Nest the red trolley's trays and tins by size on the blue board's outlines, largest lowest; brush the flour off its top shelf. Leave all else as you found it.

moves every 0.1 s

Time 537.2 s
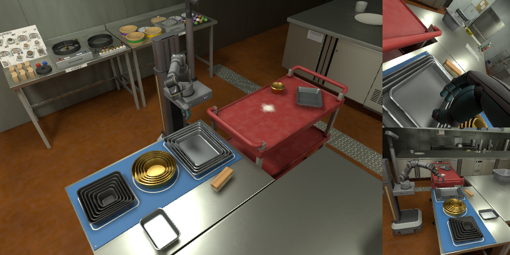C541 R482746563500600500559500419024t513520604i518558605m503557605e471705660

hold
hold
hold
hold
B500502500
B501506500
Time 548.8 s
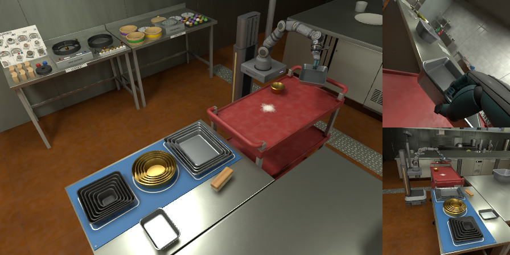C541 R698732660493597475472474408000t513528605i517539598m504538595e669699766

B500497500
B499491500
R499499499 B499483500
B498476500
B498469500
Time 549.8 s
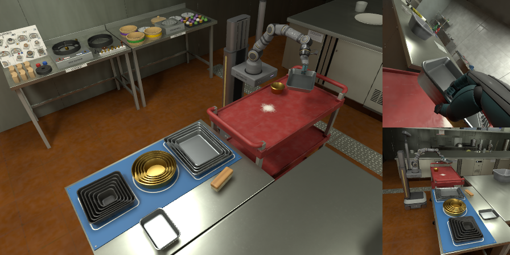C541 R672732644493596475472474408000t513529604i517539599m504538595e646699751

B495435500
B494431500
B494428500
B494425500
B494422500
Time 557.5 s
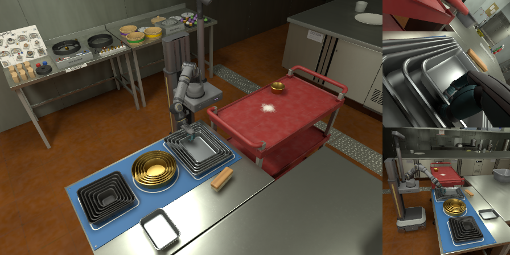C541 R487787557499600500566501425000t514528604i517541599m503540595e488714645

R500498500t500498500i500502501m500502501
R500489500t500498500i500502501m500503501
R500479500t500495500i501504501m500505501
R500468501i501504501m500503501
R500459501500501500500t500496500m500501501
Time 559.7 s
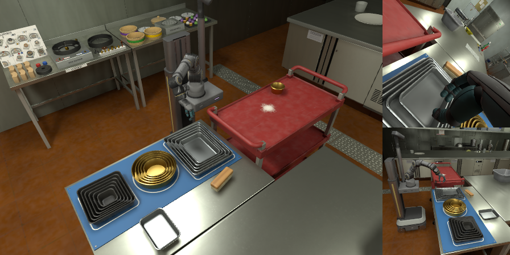C541 R488746562500600501558500418024t513521604i517557605m503558605e493705657

B494536499
B492544499
B492551499
B490557500
B490563499
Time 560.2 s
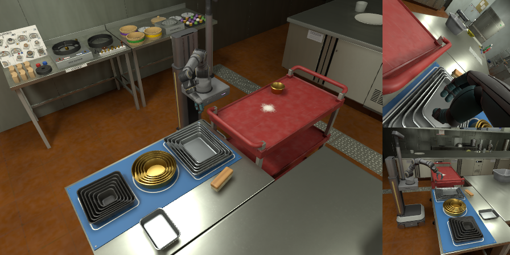C541 R501746577500600501558500418024t513521604i517557605m503558605e508705673

B488568499
B488571499
B487574499
B488576499
B487577499
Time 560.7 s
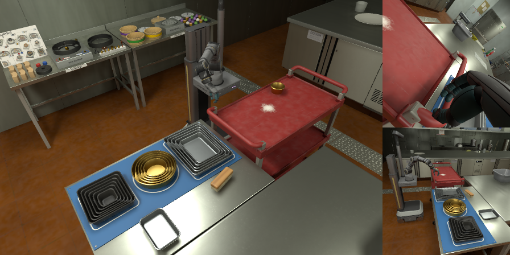C541 R528746604500600501557500418024t513521604i517557605m503558605e533705698

B487577499
B487576499
B488575499
B488571499
B488568499
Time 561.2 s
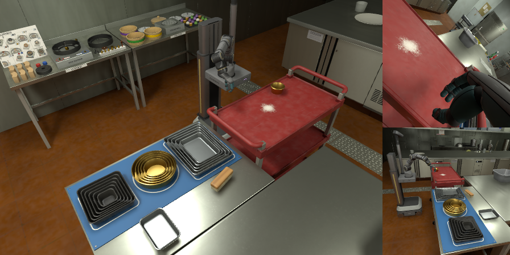C541 R554745632500600500557500418024t513521604i517557605m503558605e559705725

B489563499
B490557500
B492550500
B493544500
B494537499
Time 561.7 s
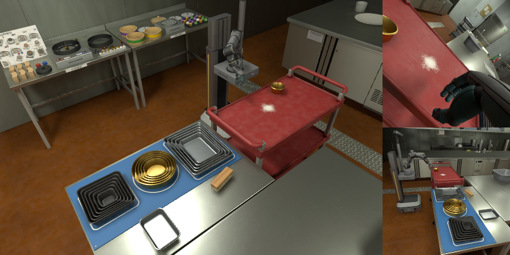C541 R573745651500600500557500418024t513521604i517557605m503558605e578705745

B495529499
B496520499
B498511500
hold
hold
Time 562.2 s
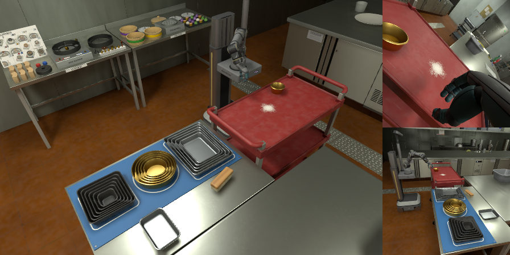C541 R580745658500600500557500418024t513521604i517557605m503558605e585705752

hold
hold
hold
R509502503
R520504507
R536508512499500500500
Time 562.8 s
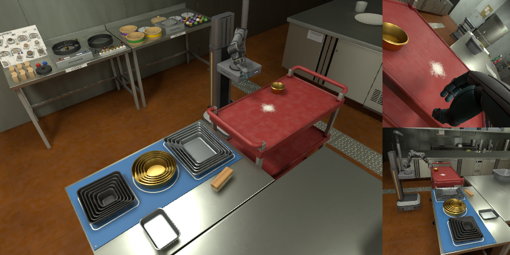C541 R580746658500600501557500418024t513521604i517557605m503558605e586704753

R549511517499499499500
R558513520
R563514522499499499500
R565514523
R566515523498499499500
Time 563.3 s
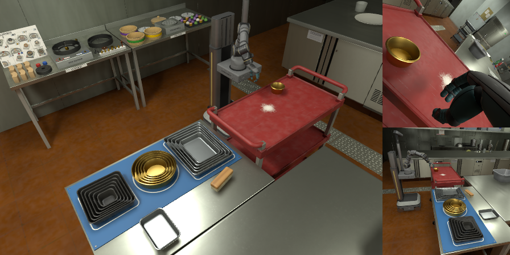C541 R601751664501600499557499418024t513521604i517557605m503558605e592698762

R566515523
R566515523498499499500
R565514523
R563514522499499499500
R555512519499499499500
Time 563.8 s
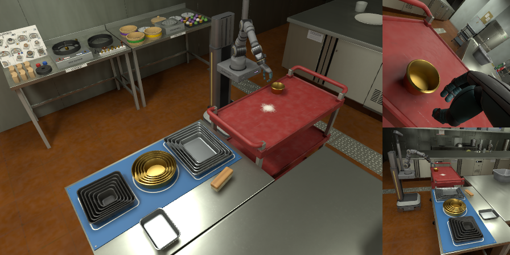C541 R626756672502600497558496419024t513521604i517557605m503558605e597695769

R544510515
R528506510
hold
R506502502
hold
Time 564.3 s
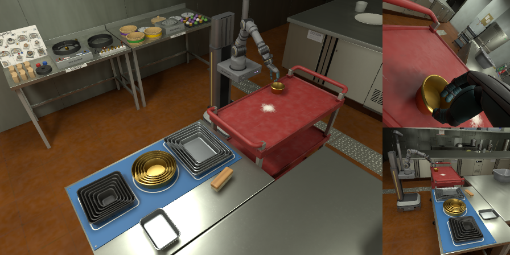C541 R637759676503600496559495419024t513521604i517557605m503558605e599695771

hold
hold
R500507499
R501515498
R501522498500501499500
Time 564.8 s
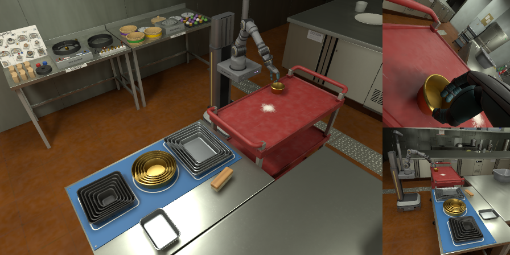C541 R638760676503600496559495419024t513521604i517557605m503558605e599695770

R501524498
R502523497
R503522496500500500500
R504520494
R504518494
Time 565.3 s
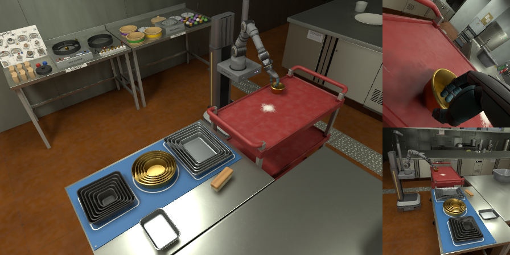C541 R639769675503600496558495419024t513521604i517557605m503558605e600697767

R503513496
hold
hold
hold
hold
Rt500505500i500494500m500493500
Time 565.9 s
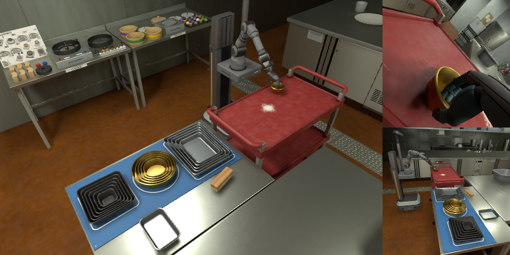C541 R639772674503600496558495419023t513521604i517557605m503558605e601698765

Rt501515499i500484495m501484493
Ri500484494
Ri500484493m501485491
Rt500506499i499485491m500487490
Rt500510498i499486491m500487490
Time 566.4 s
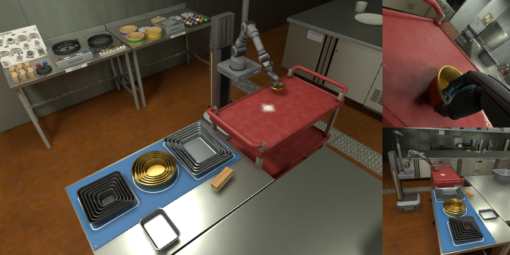C541 R639772674503600496558495419000t514528605i518539599m505539597e601698765

Rt500517496i498486491m500489491
Rt501523493i499487490
Rt501528489i499487489
Rt501531487
Rt500532486
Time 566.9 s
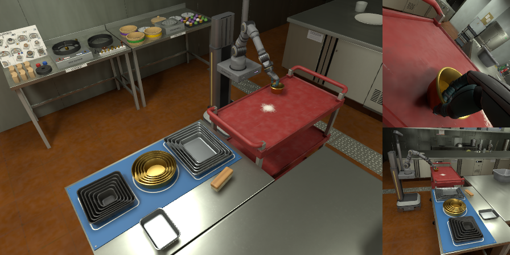C541 R639772674503600496558495419000t514527606i517537597m504537594e601698765

hold
R500500499
hold
R500499499
R500490499
R500479499
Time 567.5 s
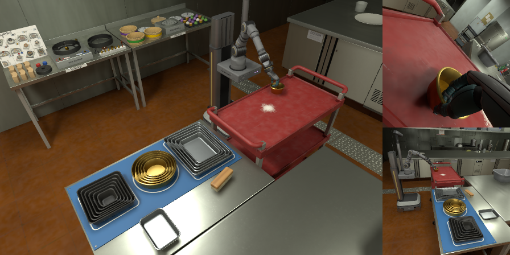C541 R639772674503600496558495419000t513527606i517537597m504537595e601698765

R500465499501500501500
R500453500
R500443500502500502500
R500437500
R499442500502500501500
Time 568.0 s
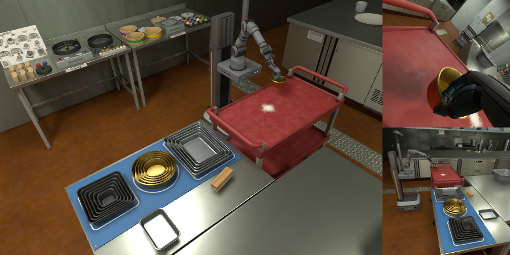C541 R639755673502600498558497419000t513527606i517537597m504537595e600696768

R499452499
R499469499
R500483500
R500493500
hold
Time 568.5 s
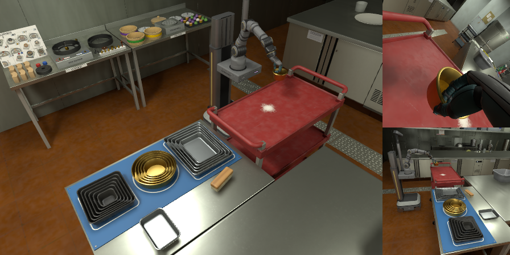C541 R639743673501600499558498419000t513527606i517537597m504537595e600696769

hold
hold
B500499500
B500496500
B501491500
B501485500
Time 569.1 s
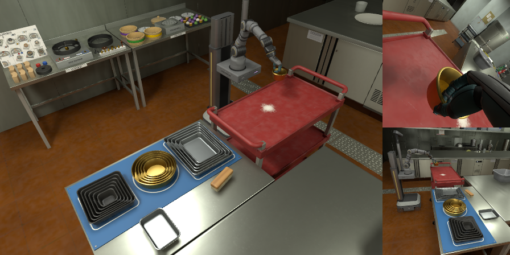C541 R638743673501600499558498419000t513527606i517537597m504537595e599696768

B502480500
B502475500
B502470500
B502465500
B503461500
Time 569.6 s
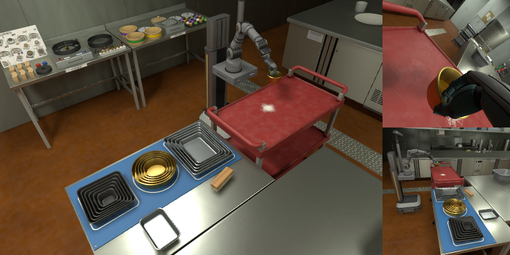C541 R627743663501600499558498419000t513527606i517537597m504537595e589696760

B504456500
B504452500
B504448500
B504444501
B505440501
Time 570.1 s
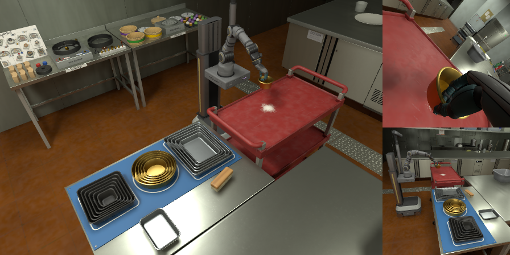C541 R608743647501600499558498419000t513527606i517537597m504537595e571696744

B505436500
B505433500
B505430500
B505427500
B505425500
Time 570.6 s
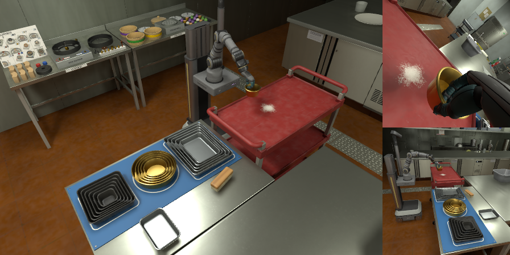C541 R581743625501600499558498419000t513527606i517537597m504537595e545696723

B506423500
B506422501
B506420501
B506419500
B507418500
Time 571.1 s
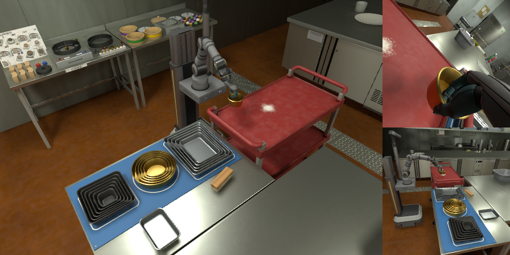C541 R551743599501600499559498419000t513527606i517537597m504537595e515696697

B507417500
B506417501
B506418500
B506418500
B506419500
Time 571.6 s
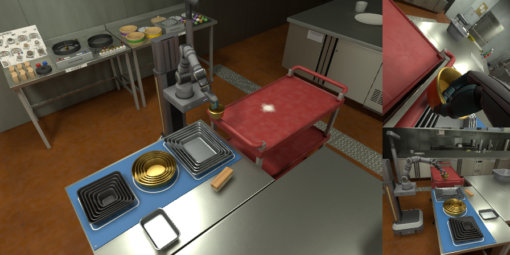C541 R520743573501600499559498419000t513527606i517537597m504537595e484696671

B506420500
B506422500
B506424500
B506426501
B505428501
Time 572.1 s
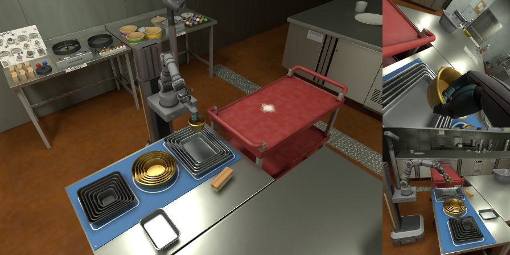C541 R491743548502600499559498419000t513527606i517537597m504537595e455696646

B505431500
B505434500
B505437500
B505441501
B504445500
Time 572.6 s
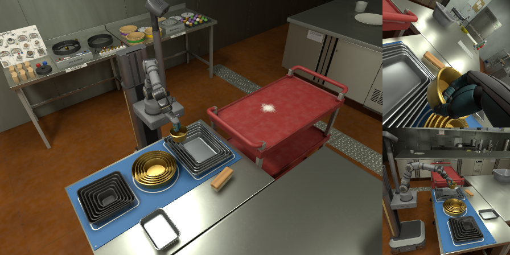C541 R467743528502600499559498419000t513527606i517537597m504537595e430696625

B504449500
B503453500
B503457500
B503462500
B503466500
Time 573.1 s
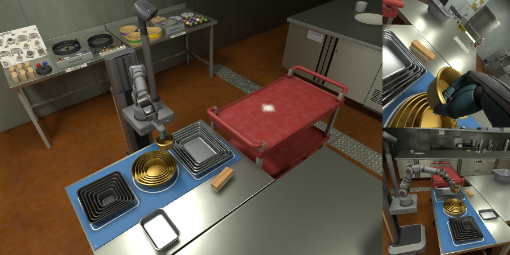C541 R451743514502600499559498419000t513527606i517537597m504537595e413696610

B502472500
B502476500
B501482500
B501487500
B500492500
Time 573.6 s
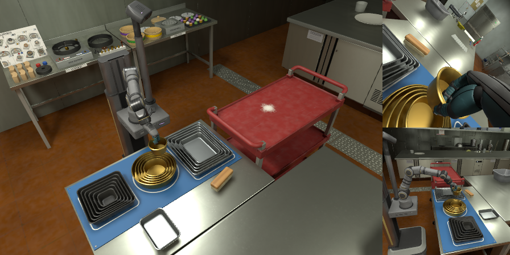C541 R443743507502600499559498419000t513527606i517537597m504537595e404696603

hold
hold
hold
hold
hold
R497510497501500501500
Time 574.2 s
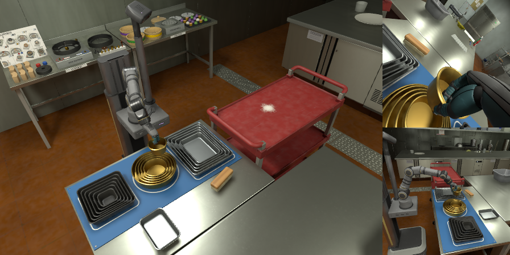C541 R443743507501600499559498419000t513527606i517537597m504537595e403696603

R493522494502500502500
R488539489504501503500
R484551486505501504500
R483552485505501504500
R485546488505501503500
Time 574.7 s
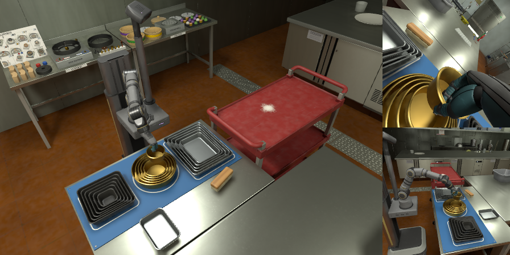C541 R440754505499600503558503419000t513527606i517537597m504537595e404698597

R490531492
hold
R498507498501500501500
hold
hold
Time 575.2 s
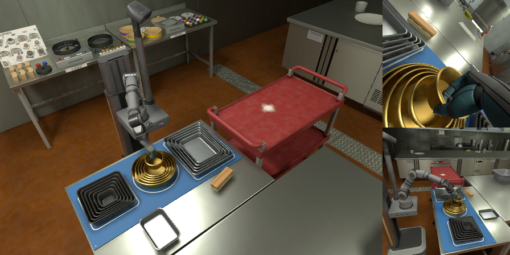C541 R436764502496600507558508419000t513527606i517537597m504537595e405700594

hold
R500508500500500501500
R499516500
R499523500
R499526500
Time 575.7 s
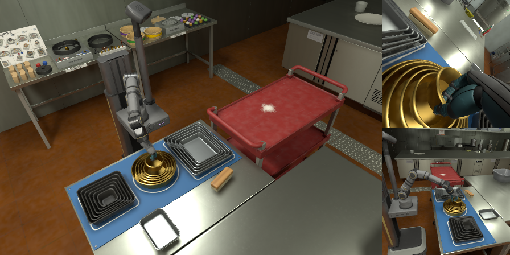C541 R436767502495600507558508419000t513527606i517537597m504537595e405701593

R500527500
R500528500499501500500
R500527500
R500525500498500499500
R500520499497500498500
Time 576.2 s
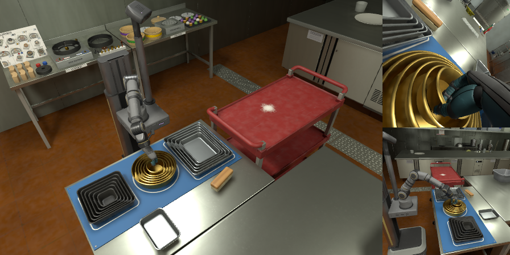C541 R436778502495600506557508418000t513527606i517537597m504537595e406702591

R500514499495500496500
R500508499495500497500
hold
hold
hold
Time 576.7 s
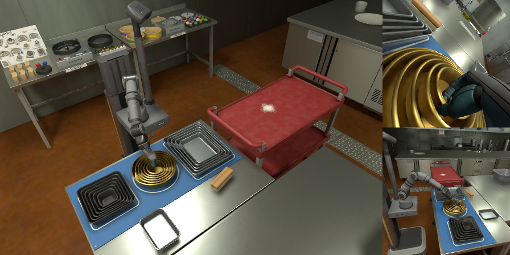C541 R436781502498600501557502418000t513527606i517537597m504537595e404702591

hold
Rt497508498i499490492m501494496
Rt499503500i500496498m500498499
R500499500t500499500i500501500m500501500
R500497500i500503501
R500490500t501500499i500503501m500503501
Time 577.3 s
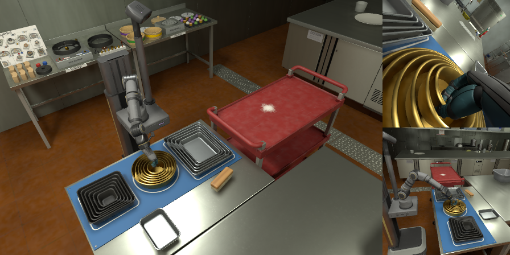C541 R436781502498600501557502418001t513525606i517538597m504538595e404702591

R500482500t500499499i500503501m500503501
R499472500t500494499i500509503m499509504
R499465500t500493499i500515506m499514507
R499455501500500499500t500496499i500515506m499514508
R498446503t500499499i500511504m500510506
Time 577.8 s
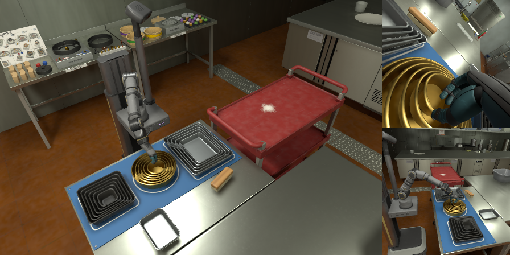C541 R436769502499600501557502418021t513519605i518554604m503552603e404700594

R497438504499500499500i500505502m500506503
R496435505t500501500m500503502
R496441505499500499500m500502501
R497452504
R498469503m500501500
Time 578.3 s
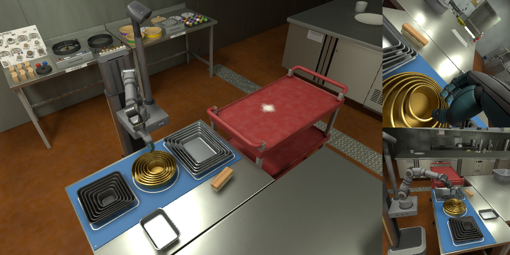C541 R435748504500600500558500418024t513520605i518557605m503557605e402697600

Ri500501500
hold
hold
hold
hold
B501497500
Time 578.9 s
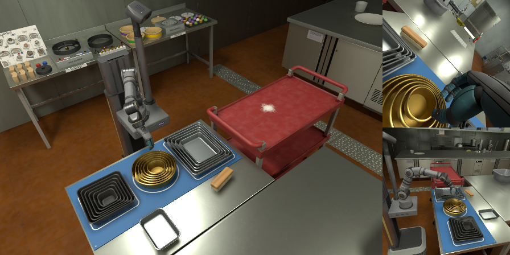C541 R435745504500600500558500418025t513520605i518558605m503558605e402696601

B505487499
R499500499 B511473498
B516458498
B520448497
B522442497
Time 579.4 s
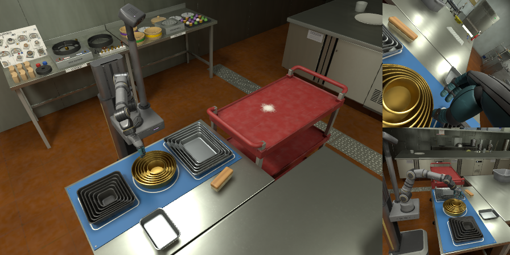C541 R424745488500600500557500418025t513520605i518558605m503558605e393696587

B524440497
B523442497
B520449497
B515460497
B510473498
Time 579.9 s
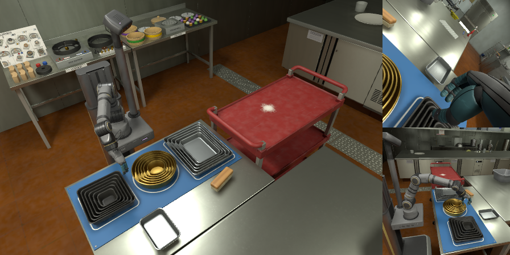C541 R407745465500600500556500417025t513520605i518558605m503558605e377696563

B506487499
B511493500
B523492501
B537486501
B543483500
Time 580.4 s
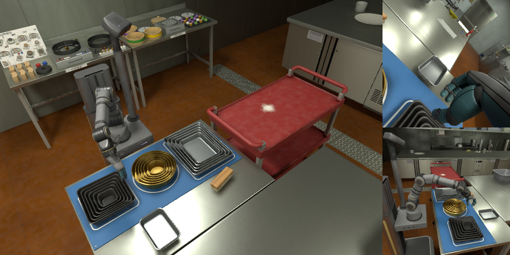C541 R409745454500600500556500417025t513520605i518558605m503558605e378696553

B539484500
B526489500
hold
hold
hold
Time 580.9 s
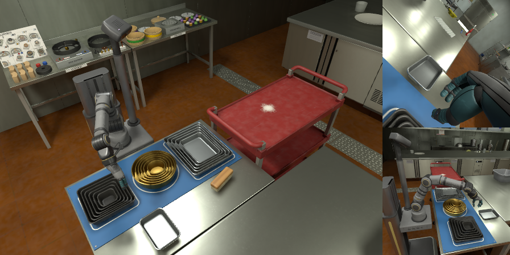C541 R411745444500600500556500417025t513520605i518558605m503558605e380696541

hold
hold
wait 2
R508506496499500499500
R518514491498499498500
R533525484497498497500
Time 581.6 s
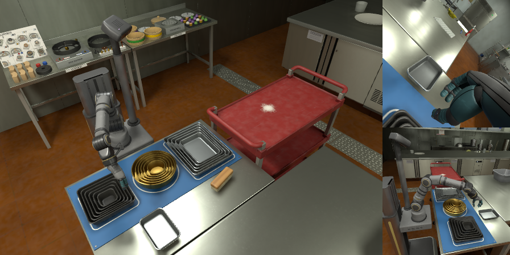C541 R413746443501600499556499417025t513520605i518558605m503558605e381697540

R544534479496498497500
R551541476495498496500
R552547475495498496500
R547554477495498497500
R541558480
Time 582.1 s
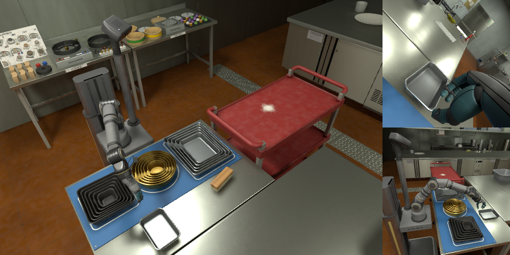C541 R428759435504600494558493419025t513520605i518558605m503558605e387704530

R531556485
R522548490499500499500
R513532494
hold
hold
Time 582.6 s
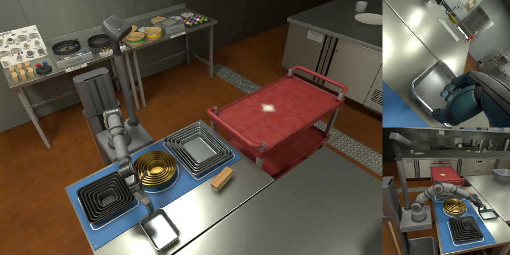C541 R438778430505600492559491420025t513520605i518558605m503558605e391711523

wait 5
R499499500
hold
hold
R500506499
R501514498
